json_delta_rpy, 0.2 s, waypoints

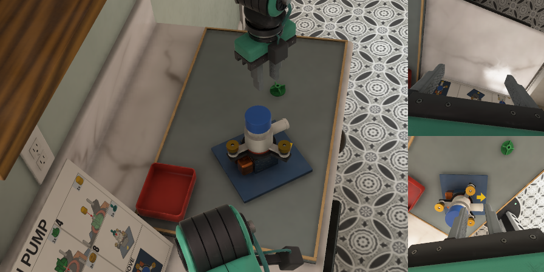R 535 -279 209, -1 0 -100, -73 -68 0, 31. L 574 184 210, 0 0 -100, 0 100 0, 110. Base. Camera 495 464 980, 15 -60 -78, -99 -11 -10

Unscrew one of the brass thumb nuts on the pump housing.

{"right": {"position": {"x": 7.9, "y": 0.9, "z": -6.0}, "rotation": {"roll": 0.0, "pitch": 0.1, "yaw": -25.5}}, "left": {"position": {"x": 0.4, "y": -0.1, "z": 0.2}}, "base": {"forward": 0.8, "left": 0.1, "turn_left": 0.0}}
